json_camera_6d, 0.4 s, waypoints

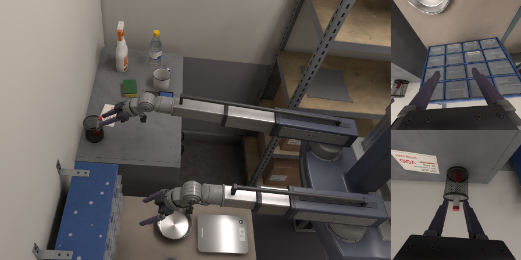R -388 -43 1504, -84 27 47, -9 78 -62, 36. L -186 301 1309, -74 39 55, -4 79 -62, 80. Camera 2229, 13 -61 -78
{"right": {"position": [-0.388, -0.043, 1.504], "rotation": [0.533, 0.563, 0.632, -0.092, 0.781, -0.618], "gripper": 0.036}, "left": {"position": [-0.186, 0.301, 1.309], "rotation": [0.675, 0.477, 0.562, -0.041, 0.785, -0.618], "gripper": 0.080}}

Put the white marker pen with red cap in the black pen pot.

{"right": {"position": [-0.316, -0.036, 1.504], "rotation": [0.514, 0.573, 0.639, -0.091, 0.776, -0.624], "gripper": 0.060}, "left": {"position": [-0.186, 0.301, 1.309], "rotation": [0.677, 0.477, 0.561, -0.041, 0.786, -0.617], "gripper": 0.080}}
